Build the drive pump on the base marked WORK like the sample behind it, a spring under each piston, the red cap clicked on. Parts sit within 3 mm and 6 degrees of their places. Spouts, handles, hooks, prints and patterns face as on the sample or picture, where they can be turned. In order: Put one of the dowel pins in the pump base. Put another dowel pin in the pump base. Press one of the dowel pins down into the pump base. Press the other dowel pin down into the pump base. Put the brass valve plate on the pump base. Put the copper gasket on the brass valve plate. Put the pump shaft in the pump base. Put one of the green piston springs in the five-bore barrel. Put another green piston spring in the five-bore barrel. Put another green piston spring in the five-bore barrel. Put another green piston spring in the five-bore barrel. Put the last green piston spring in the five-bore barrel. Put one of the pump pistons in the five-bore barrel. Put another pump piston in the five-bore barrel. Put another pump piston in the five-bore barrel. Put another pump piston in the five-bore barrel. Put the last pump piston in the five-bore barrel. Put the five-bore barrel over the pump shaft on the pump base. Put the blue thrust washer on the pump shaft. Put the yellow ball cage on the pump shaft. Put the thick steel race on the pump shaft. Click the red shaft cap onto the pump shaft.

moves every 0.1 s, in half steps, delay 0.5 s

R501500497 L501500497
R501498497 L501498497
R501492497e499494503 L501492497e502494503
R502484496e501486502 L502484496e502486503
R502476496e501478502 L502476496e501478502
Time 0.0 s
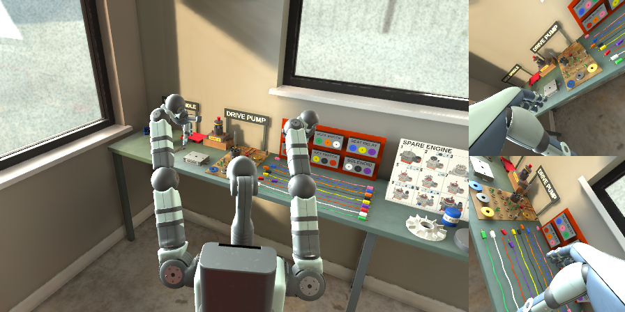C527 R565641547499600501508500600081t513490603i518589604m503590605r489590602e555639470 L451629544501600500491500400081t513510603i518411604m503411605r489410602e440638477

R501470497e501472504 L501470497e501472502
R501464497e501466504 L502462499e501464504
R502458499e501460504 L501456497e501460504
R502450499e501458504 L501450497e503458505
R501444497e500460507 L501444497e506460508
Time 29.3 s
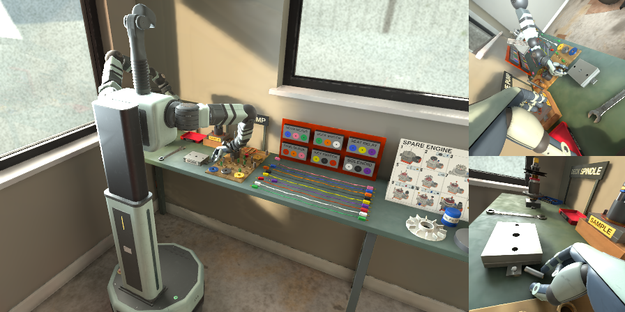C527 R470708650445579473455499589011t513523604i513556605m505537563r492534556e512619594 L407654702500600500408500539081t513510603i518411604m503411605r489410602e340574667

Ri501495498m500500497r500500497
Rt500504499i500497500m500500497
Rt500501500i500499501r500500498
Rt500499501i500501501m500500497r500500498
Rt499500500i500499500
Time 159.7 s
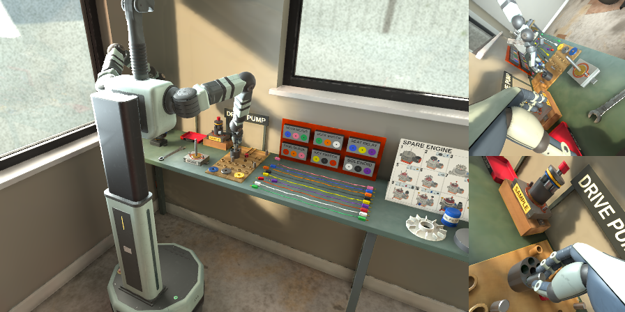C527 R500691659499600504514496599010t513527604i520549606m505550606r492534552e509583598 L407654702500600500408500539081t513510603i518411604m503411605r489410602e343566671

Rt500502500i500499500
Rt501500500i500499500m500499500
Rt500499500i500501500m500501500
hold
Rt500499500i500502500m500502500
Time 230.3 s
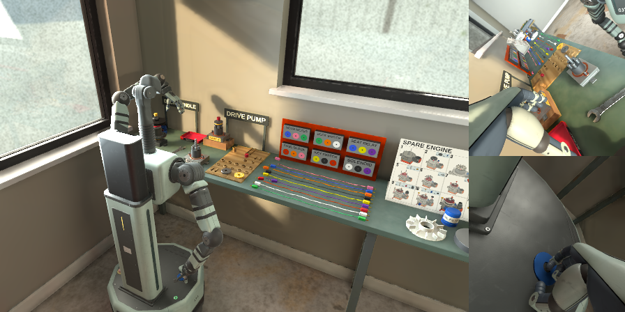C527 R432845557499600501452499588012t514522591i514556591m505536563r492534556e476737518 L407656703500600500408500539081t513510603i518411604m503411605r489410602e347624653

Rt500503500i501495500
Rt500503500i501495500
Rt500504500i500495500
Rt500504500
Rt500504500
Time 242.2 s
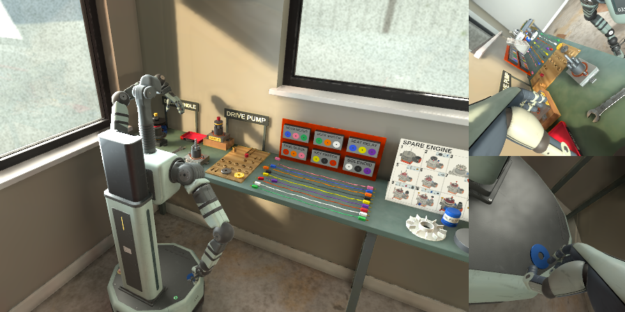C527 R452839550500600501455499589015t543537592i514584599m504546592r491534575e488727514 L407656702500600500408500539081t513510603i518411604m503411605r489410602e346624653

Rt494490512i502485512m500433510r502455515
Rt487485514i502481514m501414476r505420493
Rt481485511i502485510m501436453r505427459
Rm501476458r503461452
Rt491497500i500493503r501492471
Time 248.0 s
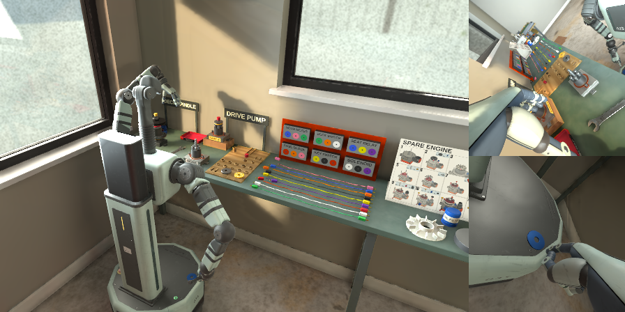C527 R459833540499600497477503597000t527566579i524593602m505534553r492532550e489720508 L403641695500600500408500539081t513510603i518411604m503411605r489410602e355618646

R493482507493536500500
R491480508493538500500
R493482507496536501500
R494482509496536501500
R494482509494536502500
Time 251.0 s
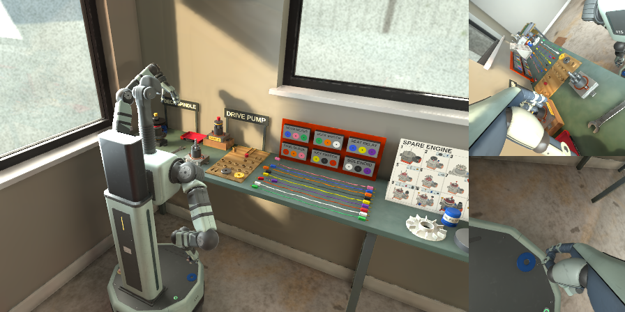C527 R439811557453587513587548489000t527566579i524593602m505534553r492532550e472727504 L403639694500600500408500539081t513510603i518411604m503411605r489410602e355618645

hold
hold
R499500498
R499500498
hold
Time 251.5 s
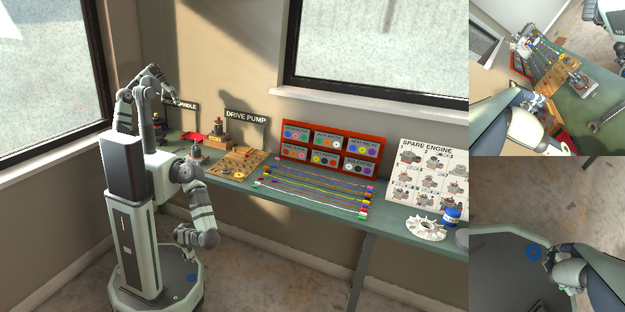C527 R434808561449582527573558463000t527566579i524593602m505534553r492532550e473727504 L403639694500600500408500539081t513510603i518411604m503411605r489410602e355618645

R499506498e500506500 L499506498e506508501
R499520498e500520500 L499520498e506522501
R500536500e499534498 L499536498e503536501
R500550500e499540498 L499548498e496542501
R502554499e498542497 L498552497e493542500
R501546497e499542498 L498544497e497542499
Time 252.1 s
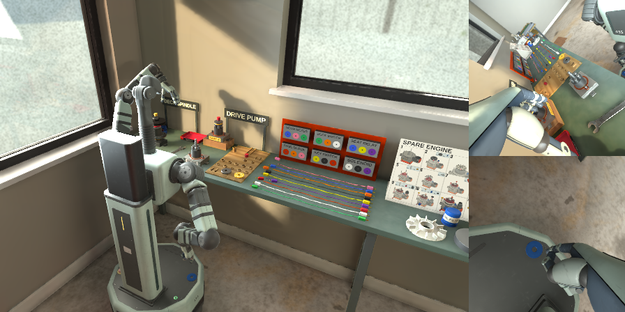C527 R433808561449581529571558460000t527566579i524593602m505534553r492532550e473727504 L402639694500600500408500539081t513510603i518411604m503411605r489410602e355618645

R500540500e502542499 L499540498e500542500
R500540500e503542501 L499538498e500542500
R500542500e500542500 L499542498e500544500
R500538500e500542500 L499538498e502542499
R500528500e503542501 L499528498e509542499
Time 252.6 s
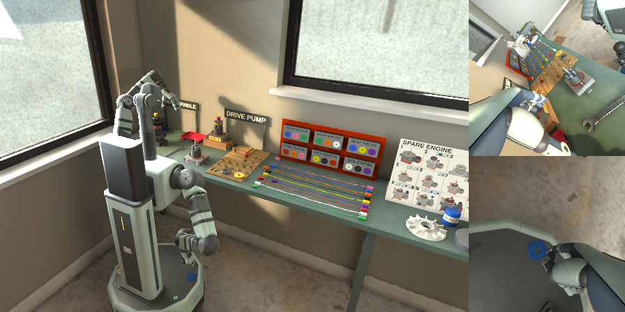C527 R433819561449581529571558460000t527566579i524593602m505534553r492532550e472735504 L402650694500600500408500539081t513510603i518411604m503411605r489410602e355626645

R500514500e504528502 L499514498e509528499
L501502497
hold
hold
hold
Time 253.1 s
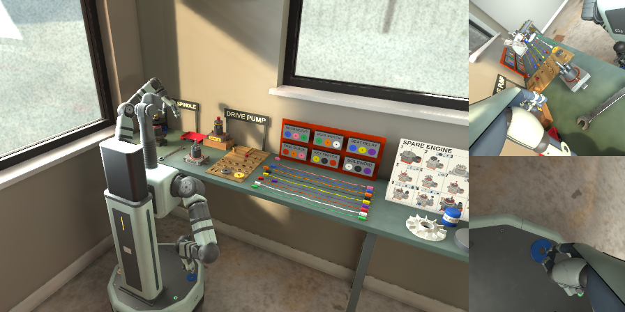C527 R433830561449581529571558460000t527566579i524593602m505534553r492532550e472746504 L402660694500600500408500539081t513510603i518411604m503411605r489410602e355637645

R500510500
R500518500e505500504
R499520498e505502504
R497516499
R498510501
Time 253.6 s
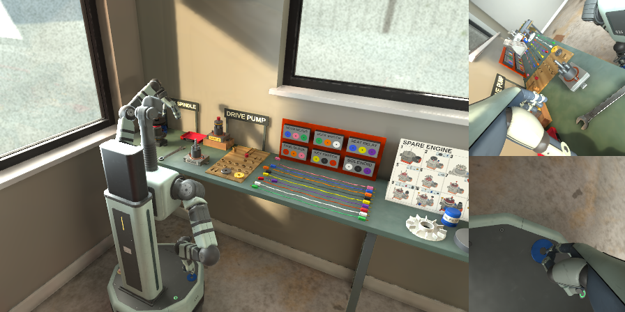C527 R433830561449581529571558460000t527566579i524593602m505534553r492532550e473750504 L403661693500600500408500539081t513510603i518411604m503411605r489410602e356640645

R500504500
hold
hold
hold
hold
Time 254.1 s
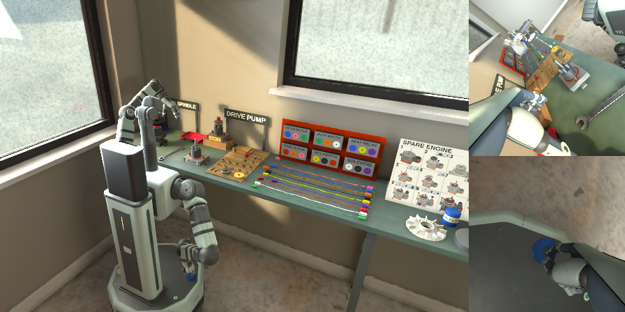C527 R433834561449581529571559460000t527566579i524593602m505534553r492532550e473750505 L403661693500600500408500539081t513510603i518411604m503411605r489410602e356640645

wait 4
R502502499
hold
R499500498
hold
hold
R503500498
R508500497
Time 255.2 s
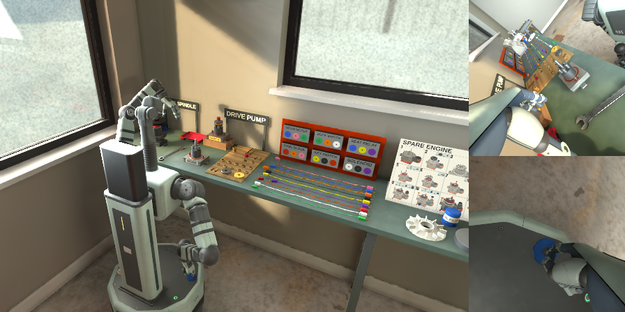C527 R433835561449581529571559460000t527566579i524593602m505534553r492532550e473750504 L403661693500600500408500539081t513510603i518411604m503411605r489410602e356640645

R508500494
R508498494
R509498496
R508500497
R507500495
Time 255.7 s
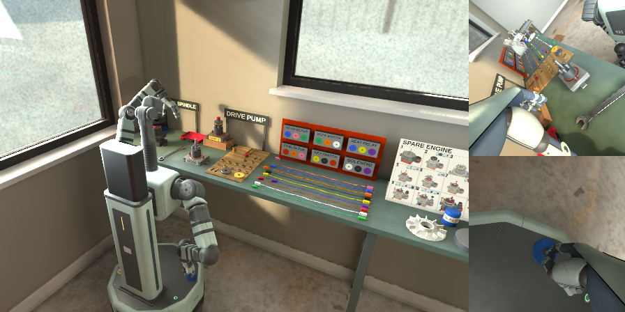C527 R434835561449581529571558460000t527566579i524593602m505534553r492532550e473750504 L403661693500600500408500539081t513510603i518411604m503411605r489410602e356640645

R508500494
hold
hold
hold
R500490500
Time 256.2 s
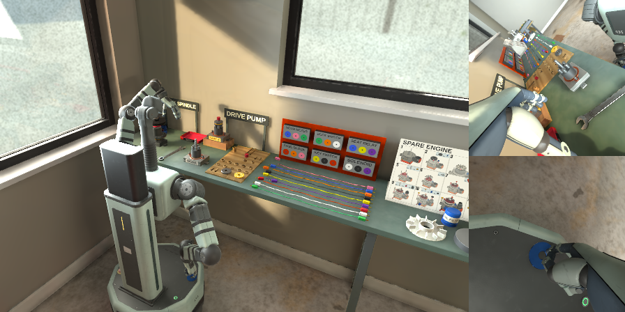C527 R436835560449581529571559460000t527566579i524593602m505534553r492532550e475748503 L403661693500600500408500539081t513510603i518411604m503411605r489410602e356640645

R502482499500498500500
R504482499501490497500
R504486499501482494500
R506490498502472492500
R506494498502468489500
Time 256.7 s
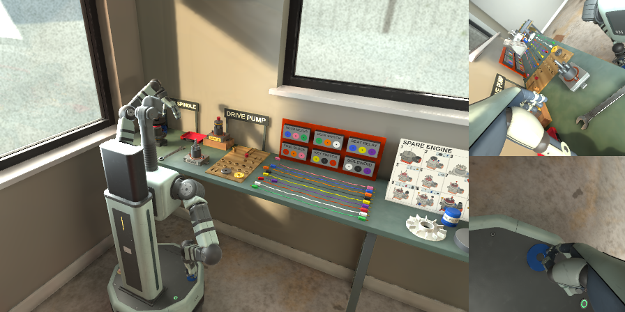C527 R437835560449581529571559460000t527566579i524593602m505534553r492532550e475747503 L403661693500600500408500539081t513510603i518411604m503411605r489410602e356640645

R509498499502466489500
R508498497502464489500
R508498497501464487500
R508500497501464487500
R508500497501466487500
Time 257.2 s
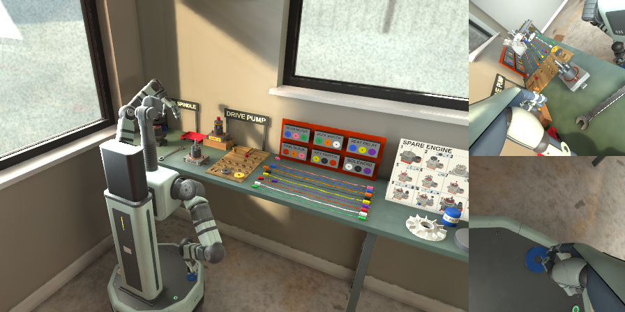C527 R438831559449583522578556472000t527566579i524593602m505534553r492532550e479747505 L403661693500600500408500539081t513510603i518411604m503411605r489410602e356640645

R509498499504466488500e484502494
R506498498502464489500e481498486
R507500495502464489500
R508500497502464489500e488496489
R506498498502466489500e485494486
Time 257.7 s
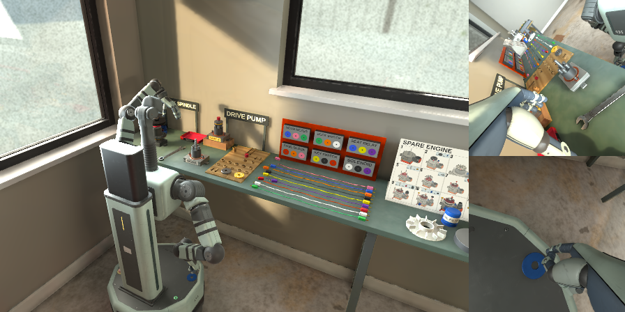C527 R440831558454588507589547499000t527566579i524593602m505534553r492532550e478752509 L402661693500600500408500539081t513510603i518411604m503411605r489410602e356640645

R505498497502466489500
R505498497502464489500
R508500497501464487500e500494493
R508498497502466489500e494488487
R505500497502466489500
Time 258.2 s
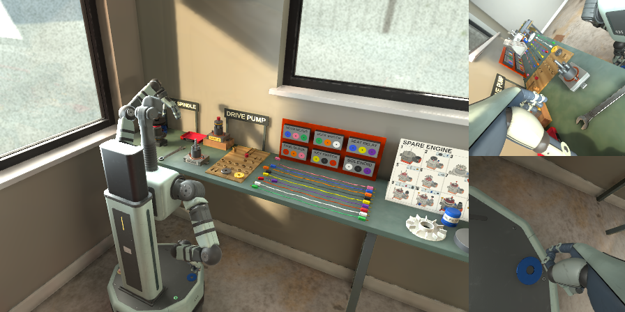C527 R443831557463593495589537528000t527566579i524593602m505534553r492532550e475751507 L403661693500600500408500539081t513510603i518411604m503411605r489410602e356640645

R505500497504464488500
R503502498504464492500
R501504497507464495500
R501506497509466499500
R499506498507464500500
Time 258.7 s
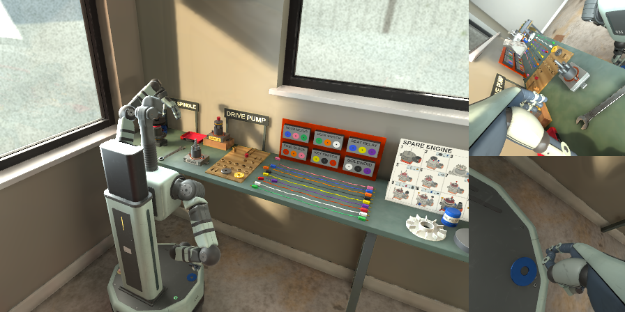C527 R445830556475596487579528555000t527566579i524593602m505534553r492532550e474750504 L403661693500600500408500539081t513510603i518411604m503411605r489410602e356640645

R499506498507464500500
R499508498506464498500
R499508498506466498500
R500508500509464499500
R499506498509464499500
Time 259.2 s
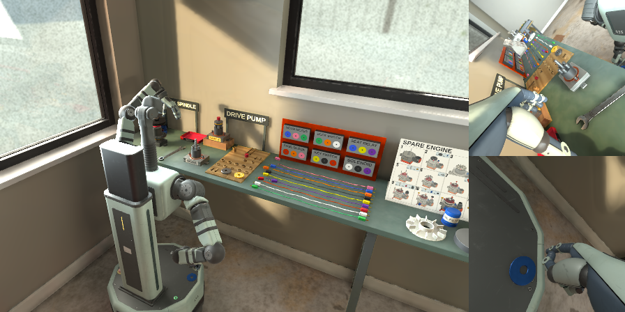C527 R446832556486598486559520578000t527566579i524593602m505534553r492532550e479747504 L403661694500600500408500539081t513510603i518411604m503411605r489410602e356640645

R499506498507464500500
R499508498506464498500
R500508500507464500500
R499506498507464500500
R501506497509464499500
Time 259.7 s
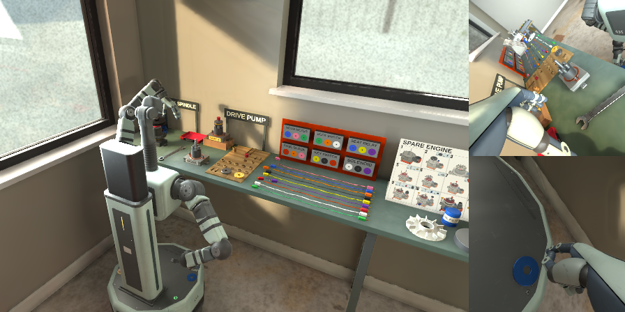C527 R446834556492599488530514594000t527566579i524593602m505534553r492532550e486743507 L403661693500600500408500539081t513510603i518411604m503411605r489410602e356640645

R499508498508464497500
R500508500506464498500
R499506498507464500500
R499506498507466500500
R499508498506466498500
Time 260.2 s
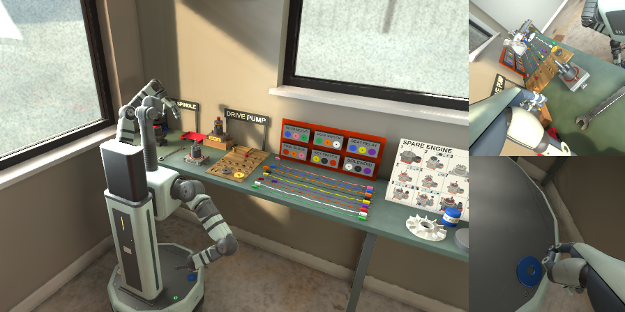C527 R446836556496600492498508600000t527566579i524593602m505534553r492532550e493740509 L403661693500600500408500539081t513510603i518411604m503411605r489410602e356640645

R500508500506466498500
R502504499504478499500
hold
hold
hold
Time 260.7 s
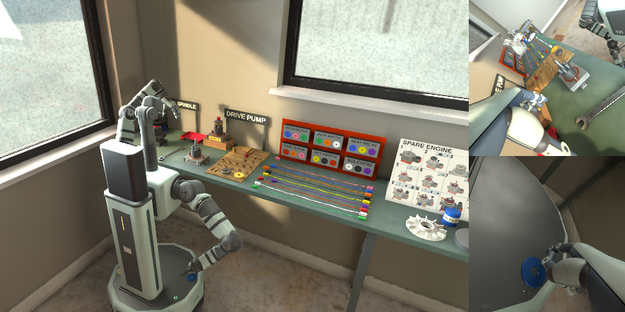C527 R446838556499600498467502594000t527566579i524593602m505534553r492532550e497738512 L403661693500600500408500539081t513510603i518411604m503411605r489410602e356640645

Rt500499502i499500500
Rt499487513i496499501m500500502
Rt495461526i493498502m500501504r500501502
Rt490438523i492497502m501501506r500501504
Rt488439511i493497501m501501505r500502505
Rt490458499m500501505
Rt494479496i497499500m500502503r500501502
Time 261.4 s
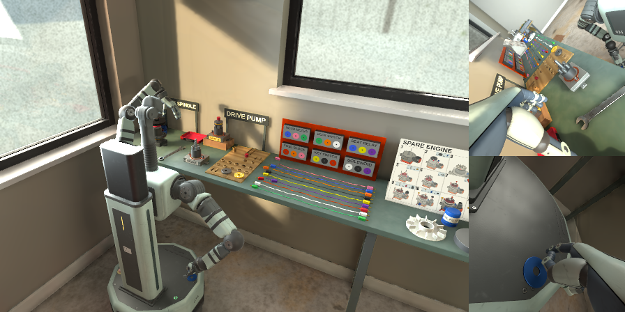C527 R446839556500600500455500589000t527565580i524593602m505534553r492532550e499738514 L403661693500600500408500539081t513510603i518411604m503411605r489410602e356640645

hold
Rm500501501
hold
hold
hold
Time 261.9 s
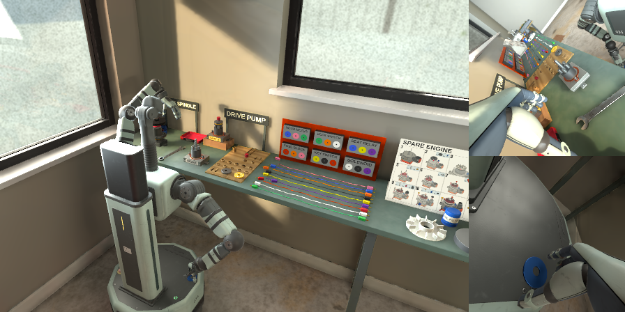C527 R446839556500600500455500590052t515498606i514589604m505535560r492533554e499738514 L403661693500600500408500539081t513510603i518411604m503411605r489410602e356640645

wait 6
Rt500506502i500498501
Rt500509500i500495501
Rt500512496i500492498
Rt500512489i500490493
Rt500511487i500490489
Rt500504493i500493490
Rt500503495i500497494
Rt500501499i500500499
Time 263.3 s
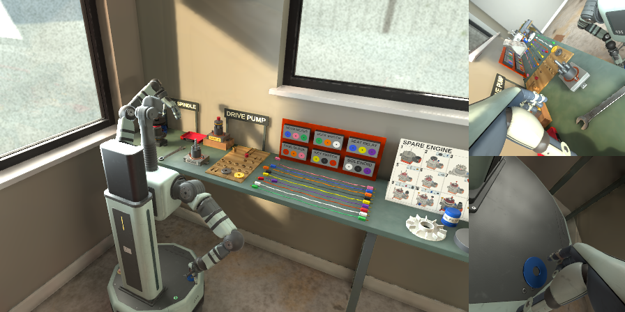C527 R446839556500600500455500590054t513494604i513585605m505537562r492534555e499738514 L403661693500600500408500539081t513510603i518411604m503411605r489410602e356640645

R499500498t500505499i501497500m500500498r500500499
R501504494t499500500i500499500m500499500r500500501
R503508491497500499500t500502500i500497499m500500499r500500499
R505510487496500498500t500502500i500497499m500500497r500500497
R504510488m500500497r500500497
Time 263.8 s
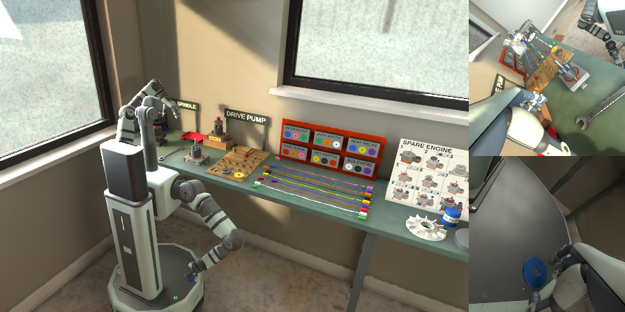C527 R446839556500600500455500590032t513509592i513570593m505537562r492534555e499738514 L403661693500600500408500539081t513510603i518411604m503411605r489410602e356640645

R502506492499498498500m500500497r500500498
Rt500497499i500503499m500500503r500500503
hold
hold
R500504500
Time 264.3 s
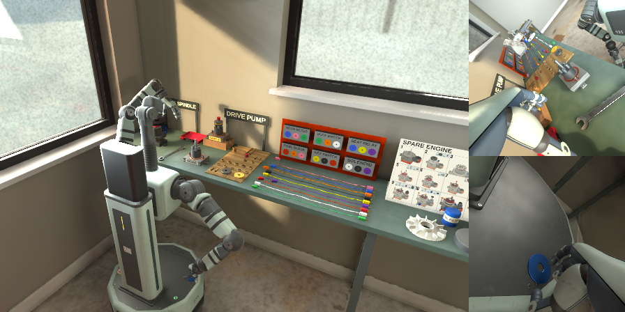C527 R447840554501600499455501590027t513512592i513567593m505537560r492534553e499738514 L403661693500600500408500539081t513510603i518411604m503411605r489410602e356640645

R498510501
R498512501
R500512500
R500508500
R498506501
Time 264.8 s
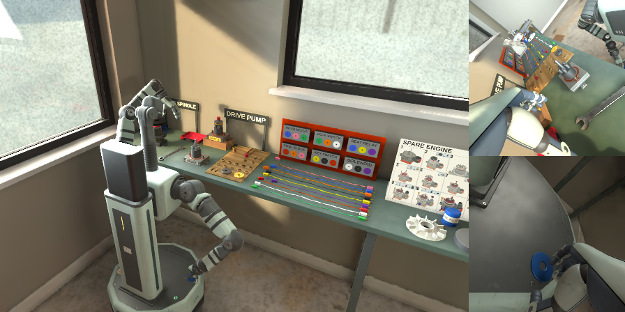C527 R447841553501600498455502589031t513510591i513569592m505537562r491534555e499738514 L403661693500600500408500539081t513510603i518411604m503411605r489410602e356640645

hold
R500500500
hold
hold
R499502498
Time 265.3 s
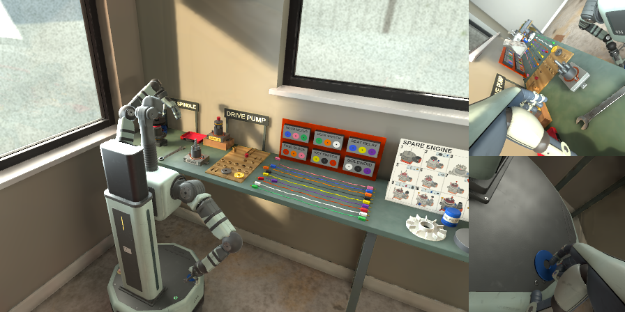C527 R447844553501600498455502589031t513510591i513569592m505537562r491534555e498740514 L403661693500600500408500539081t513510603i518411604m503411605r489410602e356640645

R499504496
hold
R501502497
hold
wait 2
Rt501497502i499502502
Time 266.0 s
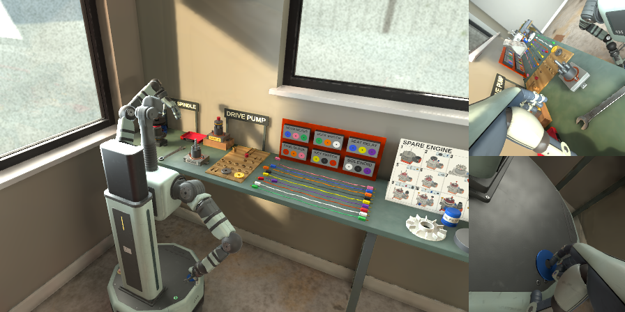C527 R447845553501600498455502589031t513510591i513569592m505537562r491534555e497741514 L403661693500600500408500539081t513510603i518411604m503411605r489410602e356640645

hold
hold
hold
Rt499500500
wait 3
R502500496
R506500491
R510500486
R510498486
R508498487
R508500487
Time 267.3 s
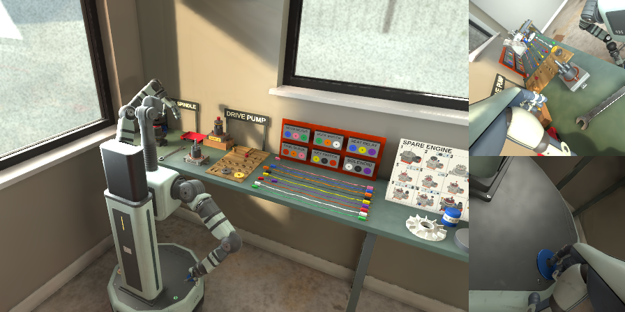C527 R447845553501600498455502589035t513507593i512571593m505537562r491534555e497741514 L403661693500600500408500539081t513510603i518411604m503411605r489410602e356640645

R510500486i501500500
R510500486
R508500487
R508500487i500499500
R510500486
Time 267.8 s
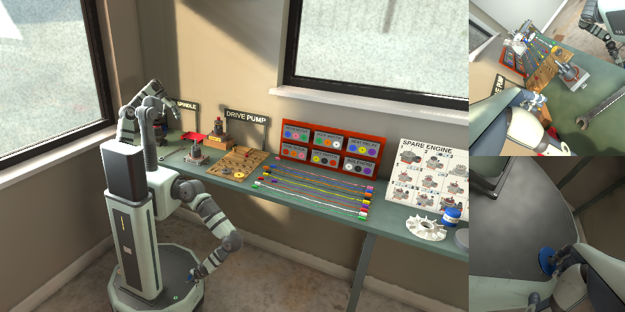C527 R449845550501600499455502589035t513507593i512572594m505537562r491534555e498739514 L403661693500600500408500539081t513510603i518411604m503411605r489410602e356640645

R510500486i500498500
R508500487
R506500488
R504500492
hold
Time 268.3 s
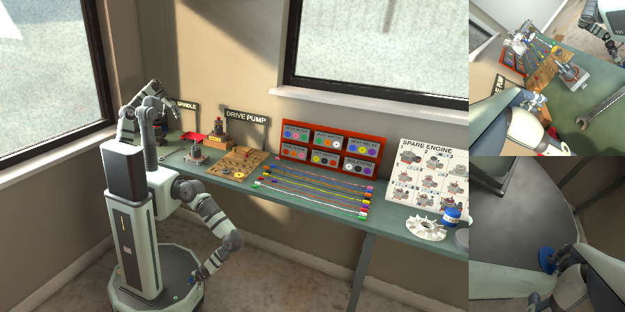C527 R451845547501600499455502589035t513507593i513572593m505537562r491534555e498738513 L403661693500600500408500539081t513510603i518411604m503411605r489410602e356640645

hold
R504500495
R506500491
R508500487
R508500487
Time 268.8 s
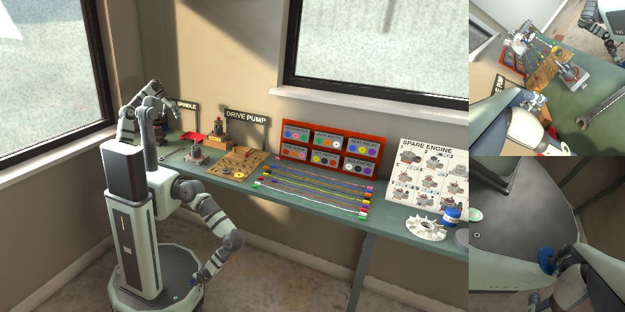C527 R453845544501600499455502589035t513507593i513572593m505537562r491534555e499737513 L403661693500600500408500539081t513510603i518411604m503411605r489410602e356640645

R508500487
R506500488
R506500488
R506500488
R508500487i500499501
R508500490i499499501
